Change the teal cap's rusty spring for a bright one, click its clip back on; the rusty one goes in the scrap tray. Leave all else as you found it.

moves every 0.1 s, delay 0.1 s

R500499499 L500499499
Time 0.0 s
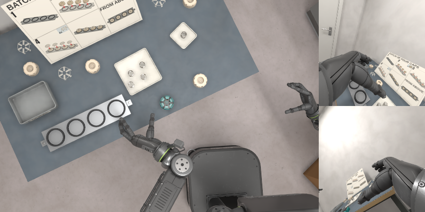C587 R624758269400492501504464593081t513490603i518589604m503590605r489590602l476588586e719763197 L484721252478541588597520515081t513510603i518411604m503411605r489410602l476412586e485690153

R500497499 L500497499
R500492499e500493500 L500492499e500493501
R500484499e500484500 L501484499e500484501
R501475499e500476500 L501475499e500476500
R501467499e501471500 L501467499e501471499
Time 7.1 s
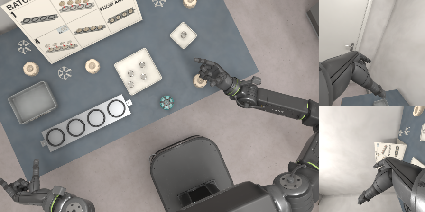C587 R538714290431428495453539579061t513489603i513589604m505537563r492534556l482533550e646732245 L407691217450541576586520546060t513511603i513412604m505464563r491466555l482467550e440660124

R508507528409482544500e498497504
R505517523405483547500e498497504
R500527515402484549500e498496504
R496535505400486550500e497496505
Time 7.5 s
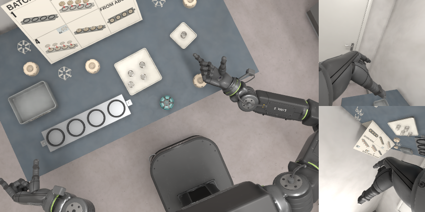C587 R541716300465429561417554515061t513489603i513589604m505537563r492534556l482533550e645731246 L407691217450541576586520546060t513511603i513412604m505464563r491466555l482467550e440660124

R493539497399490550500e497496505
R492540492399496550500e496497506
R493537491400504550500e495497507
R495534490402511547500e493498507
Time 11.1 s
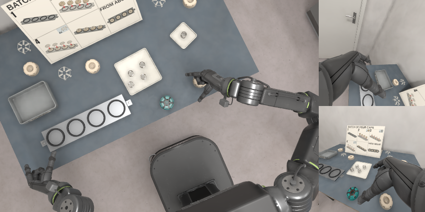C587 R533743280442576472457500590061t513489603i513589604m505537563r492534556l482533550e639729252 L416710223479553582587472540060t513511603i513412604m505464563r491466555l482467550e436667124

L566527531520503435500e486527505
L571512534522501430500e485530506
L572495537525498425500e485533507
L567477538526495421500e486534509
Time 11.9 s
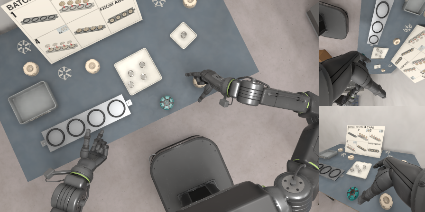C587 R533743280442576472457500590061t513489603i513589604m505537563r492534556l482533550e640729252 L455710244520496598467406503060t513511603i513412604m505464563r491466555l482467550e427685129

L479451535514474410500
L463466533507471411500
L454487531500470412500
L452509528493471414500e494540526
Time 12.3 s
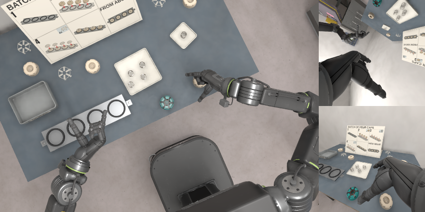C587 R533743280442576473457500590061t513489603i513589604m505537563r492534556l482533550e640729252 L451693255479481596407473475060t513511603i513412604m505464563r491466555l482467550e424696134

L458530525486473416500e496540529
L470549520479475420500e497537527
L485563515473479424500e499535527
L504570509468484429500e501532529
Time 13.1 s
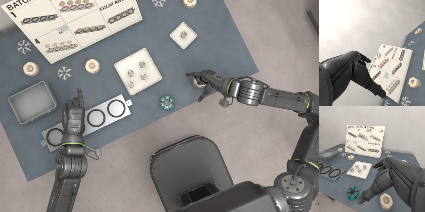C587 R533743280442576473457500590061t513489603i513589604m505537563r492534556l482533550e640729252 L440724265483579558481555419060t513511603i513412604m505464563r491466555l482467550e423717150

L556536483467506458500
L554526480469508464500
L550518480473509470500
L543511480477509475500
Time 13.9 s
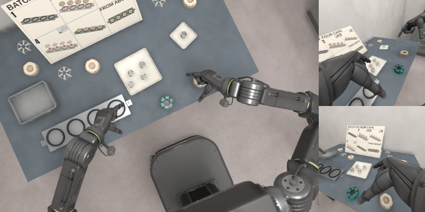C587 R533743280442576472457500590061t513489603i513589604m505537563r492534556l482533550e640729252 L470741253549587500492504400060t513511603i513412604m505464563r491466555l482467550e425725161

hold
hold
hold
L500499499
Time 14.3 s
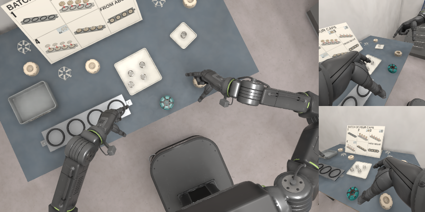C587 R533743280442576472457500590061t513489603i513589604m505537563r492534556l482533550e640729252 L473741251553585495490500401060t513511603i513412604m505464563r491466555l482467550e426726162

hold
hold
L500498498
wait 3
R494520495t500502501i500494502 L515515506t500499501i500502501
R487541492t500507501i500491501 L528530513t500493501i500507501
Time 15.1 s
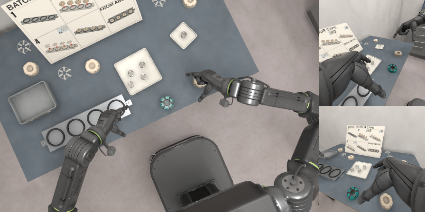C587 R533743280442576472457500590061t513489603i513589604m505537563r492534556l482533550e640729252 L473740251553585495490500401060t513511603i513412604m505464563r491466555l482467550e425726161

R481559489t500510501i500492501 L541544519t500489501i500512501
R479565488t500505501i500496500 L545549522t500488501i500512500
R480563487501500500500i500499500 L546550522500500500500i500511500
R482557488 L546549522t500495499i500511500
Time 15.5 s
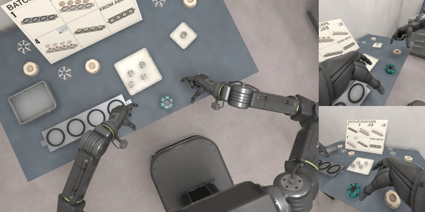C587 R528757278442576472457500590049t513497604i513580605m505537563r492534556l482533550e636737250 L482751256553585494490500401045t513501605i513424606m505464563r491466555l482467550e429733167

R488540491 L544547521t500496498i500512500
R493522494t500501499 L540542519t500492500i500511500
Rt500501500i500497500 L528530513t500490500i500506500
Rt500513502i500485501m500500498r500500498l500500499 Lt500489500i500503500
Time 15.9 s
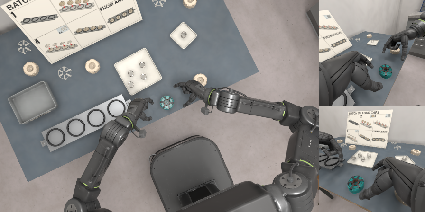C587 R523772275442577473457500590049t513497605i513579605m505537563r492534556l482533550e632745246 L496766262553585494489499401030t513493605i513438606m505464563r491466555l482467550e437743175

R500500499t500502500i500498500m500500499r499500500l501500500 Lt500490500
Ri500505499m500500501r500500501 L502501500t500492498i501512497m500500499r500500499l500500499
Ri500509499m500500501r500500501 Lt500499500i500501500m500499500r500500501l501500500
Lt500496499i500503499m500499500r500500501
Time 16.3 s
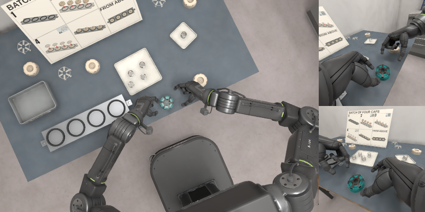C587 R523773274442577473457500590041t513502605i513575606m505537562r491534555l482533550e631746246 L500771264553585494490500401015t513481604i513443605m505464562r491466555l482467550e440746177

Lt499500501i499494501m500500501
hold
R494505497 L504502499502500503500
R482517492 L511507498505499510500
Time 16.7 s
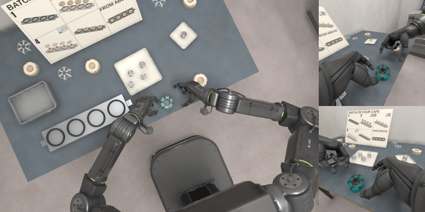C587 R523773275442577473457500590046t513500605i513579605m505537562r492534556l483533550e631746246 L500771264553585494490500401014t512480605i513443605m505463563r492466556l483467550e440746177

R474526488 L518511498508499516500
R473528488500500499500 L522514498510498519500
R478524489 L523514499510499520500r500500499
R484518491 L523514499510499520500
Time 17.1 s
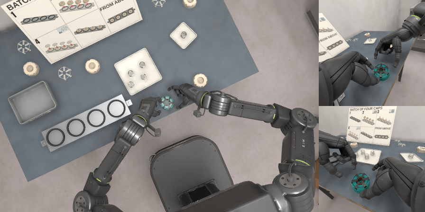C587 R516779272442577473457500590046t513500605i513579605m505537562r492534556l483533550e625751245 L503774264541591501490505401015t512480605i513441605m505463563r492466556l483467550e443749178

R489512494500501500500 L519511499509499517500
L513506499506499511500
hold
hold
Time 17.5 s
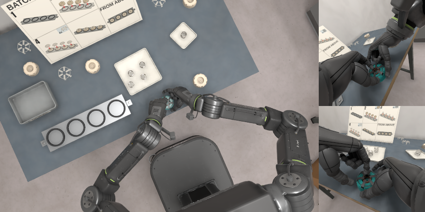C587 R512784270442577473458500591046t513500605i513579605m505537562r492534556l483533550e621755243 L509778264524597510490513401015t512480605i513441605m505463563r492466555l483467550e448753180

hold
hold
R501500499t500502500i500497500
R501500498t500507500i500491500
Rt500503500i500498500
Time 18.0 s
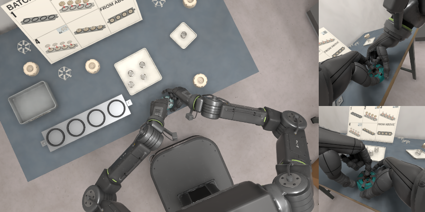C587 R512784270442577473458500591045t513500605i513579605m505537562r492534556l483533550e621755243 L509778264522597511490514401015t512480605i513441605m505463563r492466555l483467550e448753180

Rt500507500i500493500m500500499r500500499l500500499
R500500499t499500500i500497500m499500500r500500499l500499500
Rt500503500i500495500m500500501r500501500
Rt500505500i500494500m501500500
Rt501515499i501486499m501500498r500500498l500500498
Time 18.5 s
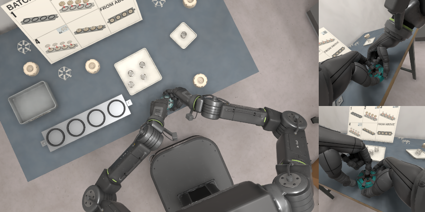C587 R512784270442577473458500591037t513505605i513572605m505537562r492534555l482532550e621755243 L509778264522597511490514401015t512480605i513441605m505463563r492466555l483467550e448753180

Rt501524497i502477497m500500497l501500498
Rt501524497i502477496l501500498
Rt501525496i502475495m500500497r500500498l501500498 L500500499
R500501499i502475495r500500498 L500504499500499500500
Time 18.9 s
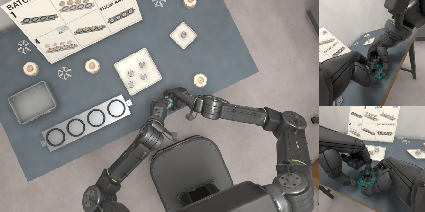C587 R512784270442577473458500591034t513507605i513570605m505537560r492534553l483532548e621755243 L509778264522597511490514401015t512480605i513441605m505463563r492466555l483467550e448753180

R500502499t502525496m500500497r500500498l500500498 L500508499500498501500
R500503499m500500497r500500498l500500498 L500510500
L500510500
R500503499500500500500m500500498r500500498l500501498 L500509500
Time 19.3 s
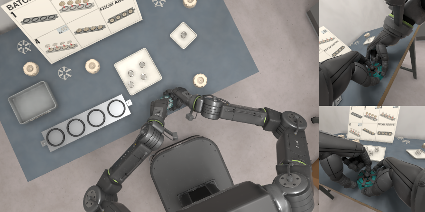C587 R512784270442577473458500591034t513507605i512570605m505537556r492534551l483532546e621755243 L509780264522597512491514401015t512480605i513441605m505463563r492466555l483467550e449754180

L500509499
R500503499t501525496m500501498r500501498
hold
hold
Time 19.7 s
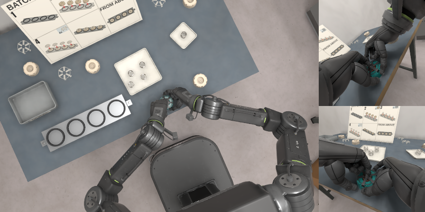C587 R512784270442577473458499591034t514507605i513570605m505537554r492534549l482533544e621756242 L509783264521597512492514401014t512480605i513442605m505463563r492466555l483467550e450755179

hold
Rt500525496m500500499r499501499l500501499 Lt501496499i500502500
Lt500494499i500504500
Lt500494500i500504500
Li500504500
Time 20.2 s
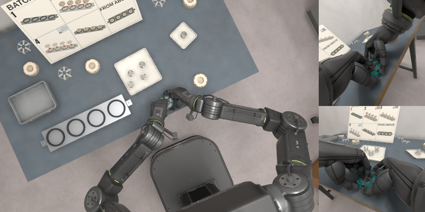C587 R512785270442577473458499591034t514507605i513570605m506538552r491535548l482534543e621756242 L509783264521597512492514401009t512476604i513445605m505463563r492466555l483467550e450755179

Lt500502500i500504500
Lt501495499i501505499m500500499
Lt502481493i503518493m500500498r500500498l500500498
Lt504467484i506530484m500500497
Lt506460476i508536476m500500497r500500497l500500498
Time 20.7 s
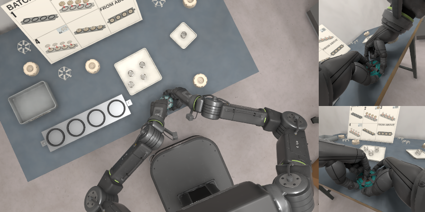C587 R512785270442577473458499591034t514507605i513570605m506538552r491535547l482534543e621756242 L509783264521597511492513401005t513474604i513449605m505463561r492466554l482467549e450755179

Lm500500497l500500498
L501499500t505461476i508534477m500500497r500500498
Lr500500498l501500498
Lt504463478i507533478m500500497r500500498
Lt504466481i507531481r500500498l500500498
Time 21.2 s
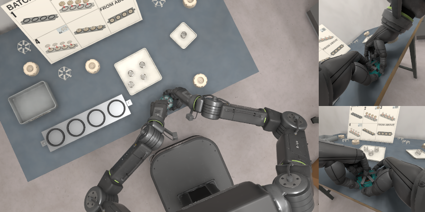C587 R512785270442577473458499591034t514507605i513570605m506538552r491535547l482534543e621756242 L509783264521597512492514401003t514472604i513451604m506463557r492467551l483467546e450755179

Lt503468483i506529484m500500498r500500498
Lt503470485i506526486m500500498r500499498l500500498
Lt502472486i505525487m500500498l500499498
Lt501479491i503519491l500499499
L501500500t500492498i501507498m500500501r500501500l500500501
Lt500501500i499500500r500501501
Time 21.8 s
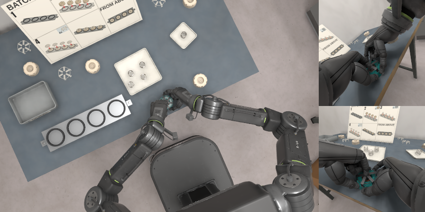C587 R512785270442577473458499591034t514507605i513570605m506538552r491535547l482534543e621756242 L509783264521597512492514401003t514473604i515450605m506463554r492466548l482466543e450755179

L502501499i497499500
L501500499t500501500i499498500
L500499500t500501500i499498500
L499496500t500506500i499494500m500500501r500500501l500500501
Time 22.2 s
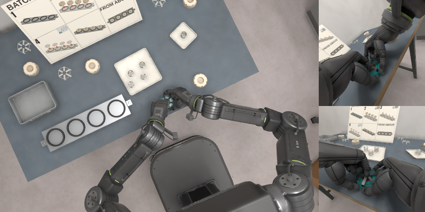C587 R512785270442577473458499591034t514507605i513570605m506538552r491535547l482534543e621756242 L510783264521597512492514401007t513475604i514448605m506463555r492467549l482466545e450755179

Rt499525496r500501499l500501500 L499493500i499493500m500501503r500500502
L499491500m500502504r500499504l500500501
L500488499t499501500i500498500l500500501
L499486499500500499500m500499504r500499503l500500501
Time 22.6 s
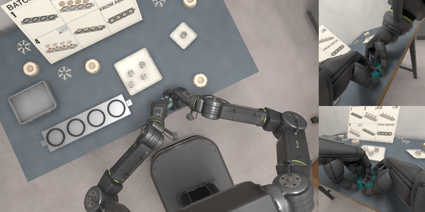C587 R512785270442577473458499591034t513507605i513570605m506538552r491536547l482535543e621756242 L509782264521597512491514401015t513480604i512441605m506464558r492467551l482466546e450755179

L493485499497500493500r500500502l500500501
L486485499494501487500m500500502l500500501
L481486499492501482500m499500501r500500501l500500501
L478486499491502480500l500500501
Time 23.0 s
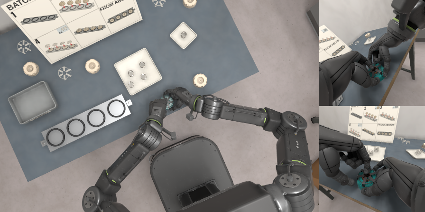C587 R512785270441577473458499591034t513507605i513570605m506538552r491536547l482535543e621756242 L508777264526596509492512401015t512480604i513441605m506464561r492466554l481466547e447753179

L477486499490501479500m500499501l501501503
L478486499491502480500
L484490500493501485500
L490494500
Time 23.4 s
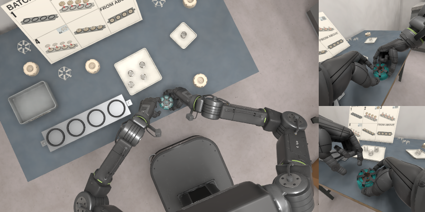C587 R512785270442577473458499591034t513507605i513570605m506538552r491536547l482535543e621756242 L502773264546589499492503400015t512480604i513441605m505464562r492466555l482467549e442748177

hold
hold
hold
hold
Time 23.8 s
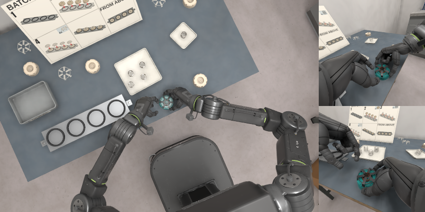C587 R512785270442577473458499591034t513507605i513570605m506538552r491536547l482535543e621756242 L500772264553585495491500400016t512480604i513441605m506463562r492466555l482468550e440747177

hold
hold
hold
L501500499
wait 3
L500500500
hold
hold
Lt500503501i499496501
Lt500512502i499486502
Lt500522501i500477500
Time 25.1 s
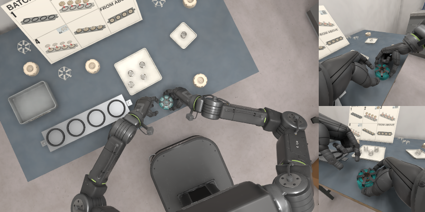C587 R512785270442577473458499591034t513507605i513570605m506538552r491536547l482535543e621756242 L500772264553585495491500400019t512482605i512439606m506463563r492466555l482468550e440747177

Lt501525498i501476497
Lt500519497i501484497
hold
hold
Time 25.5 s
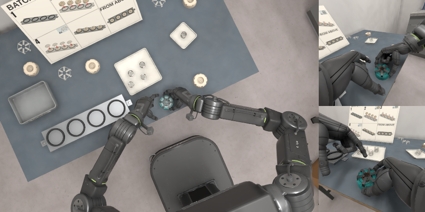C587 R512785270442577473458499591034t513507605i513570605m506538552r491536547l482535543e621756242 L500772264553585495491500400058t513508604i513412604m506463563r492466555l482468550e440747177

Li500499500
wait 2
Rt498525496i503475495
Rt498519498i502481498 Lt500493501i500503501
Rt499506500i500493500 Lt501490499i500508501
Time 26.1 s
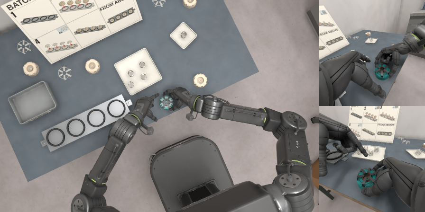C587 R512785270442577473458499591034t513507605i513570605m506538552r491536547l482535543e621756242 L500772264553585495491500400061t512510603i513411604m506463563r492466555l482468550e440747177

Rt500499500i499500500 Lt500487494i500511497
Rt500499500i499501500 Lt500487488i500512491
Rt500498500i499502500 Lt500490488i500512487
Rt500498500i500502500 Lt501489492i501510490
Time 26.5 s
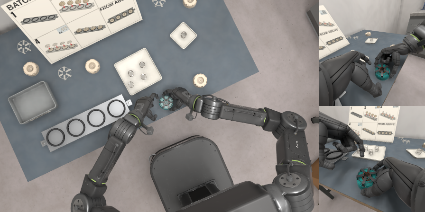C587 R512785270442577473458500591038t513505605i513572605m506538552r491536547l482535543e621756242 L500772264553585495491500400036t513493596i513426599m506463563r492466555l482468550e440747177

Rt500496500i500505500m500500502r500499501l500499501 Lt500496497i501509495
Ri500504500m500499505l500500502 Lt500498499i500503499
Rt500499500m500499507r500498505l500499503 Lt500499500
Rm500499506r500499504l501498504 Lt500493499i500505499m500500499r500500499l500500499
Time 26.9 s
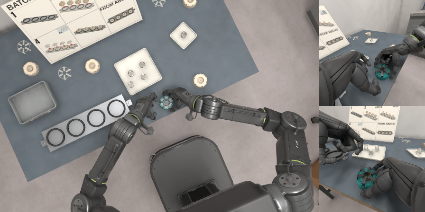C587 R512785270442577473458500591043t513501605i513577605m506537556r491535548l481535544e621756242 L500772264553585495491500400026t513487591i513435592m506463563r492466555l482468550e440747177

Rm500500505l501498504 Lt500498500i500502500m499500500r500500501l500499500
Rt499500500r500500502 Lt500497499i500505499m500500499r500501500
Lt501491498i502509497m500500497r500500498l500499498
Rr500500502l500500502 Lt500501500i500499500m500500501r499500500l500501500
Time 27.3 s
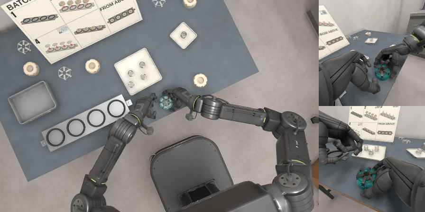C587 R512785270442577473458500591043t513502605i513577605m506536562r491534552l482533548e621756242 L500772264553585495491500400019t513483590i514439591m505463562r492466555l482467550e440747177

R500499499500499500500 Lm500500501r500500501l500501501
R498493499500497500500r500500502e499493509 Ll500500501
R495487499500495500500
R495487499
